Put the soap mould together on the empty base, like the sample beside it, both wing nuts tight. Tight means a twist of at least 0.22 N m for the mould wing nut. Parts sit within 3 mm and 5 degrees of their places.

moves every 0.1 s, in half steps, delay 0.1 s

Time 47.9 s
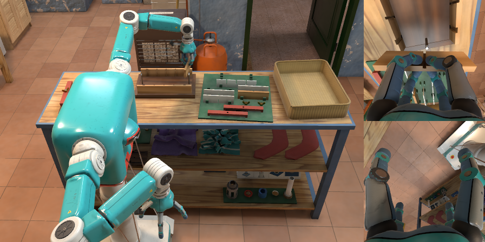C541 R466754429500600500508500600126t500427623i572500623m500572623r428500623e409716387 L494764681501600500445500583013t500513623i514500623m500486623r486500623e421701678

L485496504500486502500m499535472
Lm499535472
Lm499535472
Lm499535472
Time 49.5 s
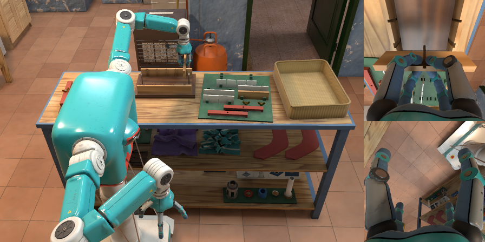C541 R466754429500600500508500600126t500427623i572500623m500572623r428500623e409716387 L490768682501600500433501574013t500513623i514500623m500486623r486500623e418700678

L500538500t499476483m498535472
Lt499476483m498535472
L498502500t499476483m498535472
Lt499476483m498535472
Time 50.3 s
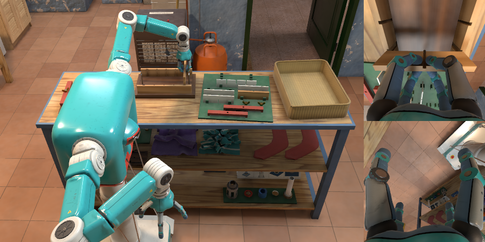C541 R466754429500600500508500600126t500427623i572500623m500572623r428500623e409716387 L490776682502600500432502574013t500513622i514500623m500486623r486500623e419701678

L498506500t499476483m498535472r535499472
L500506498t499476483m498535472r535499472
L500508500t499476483i467499473m497535472r535499472
L498506500t499476483i467499473m497535472r535499472
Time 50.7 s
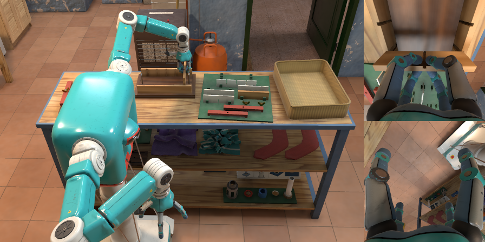C541 R466754429500600500508500600126t500427623i572500623m500572623r428500623e409716387 L490778682502600499433502574013t500513622i514500623m500486623r486500623e419701679

Lt499476483i467499473m497535472r535499472
Lt499476483i467499473m497535472r535499472
Lt499476483i467499473m497535472r535499472
Lt499476483i467499473m497535472r534499472
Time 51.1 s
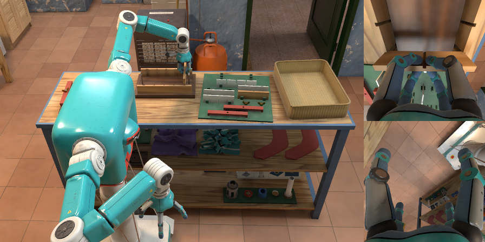C541 R466754429500600500508500600126t500427623i572500623m500572623r428500623e409716387 L489779682502600499433502574013t500513622i514500623m500486623r486500623e419701679

Lt499476483i467499473m497535472r534499472
L500500502t499476483i467499473m497535472r535499472
L500510502t499476483i467499473m497535472r535499472
L498522500t499476483m497535472r534499472
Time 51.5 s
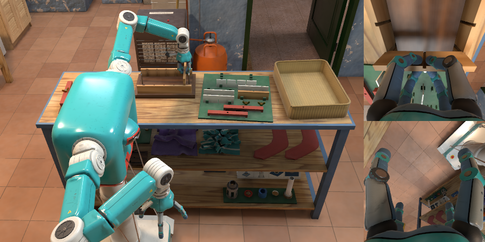C541 R466754429500600500508500600126t500427623i572500623m500572623r428500623e409716387 L489779682502600499433502574013t500513622i514500623m500486623r486500623e420701679

L498534500t499476483m497535472r535499472
L498540500t499476484i467499474m497535472r535499472
L500534500t499476483m497535472r534499472
L500524500t499476483m497535472r534499472
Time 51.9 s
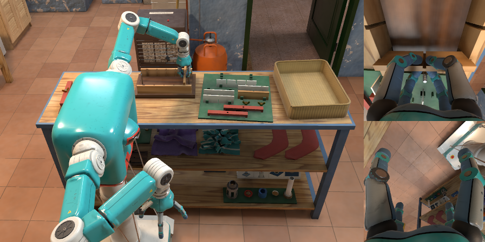C541 R466754429500600500508500600126t500427623i572500623m500572623r428500623e409716387 L489786682502600499433502574013t500513623i514500623m500486623r486500623e422703679

L498512500t499476483m497535472r535499472
Lt499476484i467499474m497535472r535499472
Lt499476484i467499474m497535472r535499472
Lt499476484i467499474m497535472r535499472
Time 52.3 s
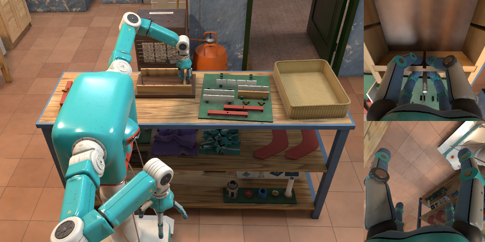C541 R466754429500600500508500600126t500427623i572500623m500572623r428500623e409716387 L489790682502600499433502574013t500513623i514500623m500486623r486500623e423704679

Lt499481489i474499482m498528481r528499481
Lt500493497i490500495m499511495r511500495
Lt500501500i501500500m500499500r499500500
Lt500502500i502500500m500498500r498500500
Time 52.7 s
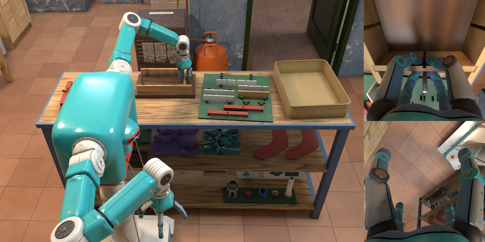C541 R466754429500600500508500600126t500427623i572500623m500572623r428500623e409716387 L489790682502600499433502574014t500513623i514500623m500486623r486500623e423704679

Lt500503500i503500500m500497500r497500500
L500500500t500504500i504500500m500496500r496500500
Lt500508500i509500500m500492500r492500500
Lt500508500m500492500r492500500
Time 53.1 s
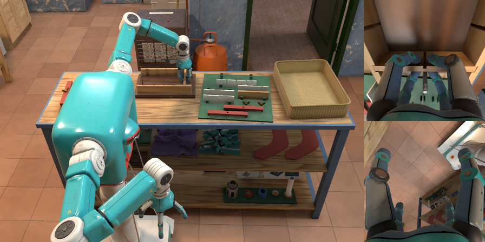C541 R466754429500600500508500600126t500427623i572500623m500572623r428500623e409716387 L489790682502600499433502574021t500517623i517500623m500482623r482500623e423704679

Lt500505500i505500500m500495500r496500500
Lm500498500
L500494500
L500478500
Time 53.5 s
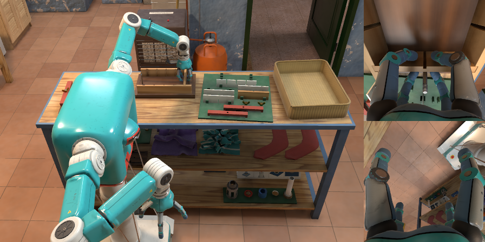C541 R466754429500600500508500600126t500427623i572500623m500572623r428500623e409716387 L489790682502600499433502574035t500524623i524500623m500476623r476500623e423704679

L500456500
L505430497500504500500
L513414491500512500500
L532430479500530502500
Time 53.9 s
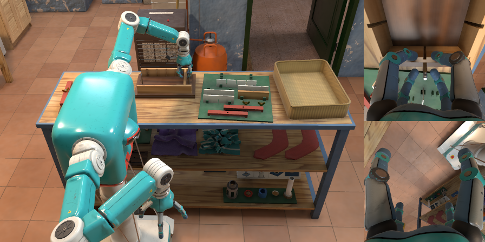C541 R466754429500600500508500600126t500427623i572500623m500572623r428500623e409716387 L490779682502600499435502576035t500524623i524500623m500476623r476500623e420701679

L553458468500548502500
L572482460500560502500e565518495
L577494455500566500500
L578496451500570500500
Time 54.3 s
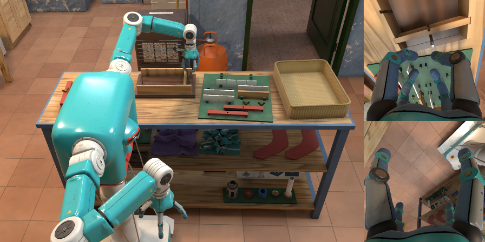C541 R466754430500600500508500600126t500427623i572500623m500572623r428500623e409716387 L503771674501600498467502594035t500524623i524500623m500476623r476500623e433705677

L575500453502570500500
L577500455500568500500
L577500453500568500500
L577498453500570500500
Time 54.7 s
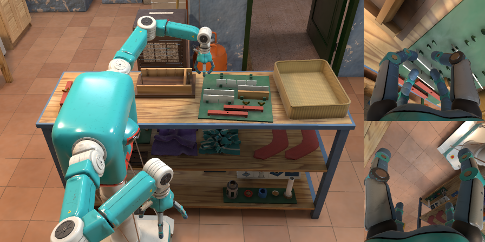C541 R466754429500600500508500600126t500427623i572500623m500572623r428500623e409716387 L517771665500600499512501599035t500524623i524500623m500476623r476500623e446708674

L577498453500570500500
L575500454500568500500
L570500457500564498500
L554498466500550498500
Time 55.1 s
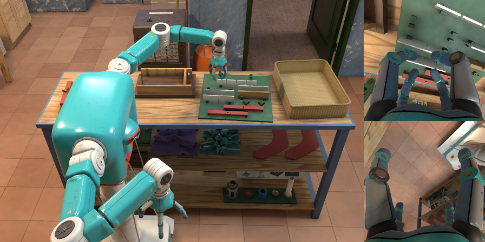C541 R466754429500600500508500600126t500427623i572500623m500572623r428500623e409716387 L536771653499600500565501576035t500524623i524500623m500476623r476500623e467714661

L534496477500534498500
L517496490500518498500
hold
hold
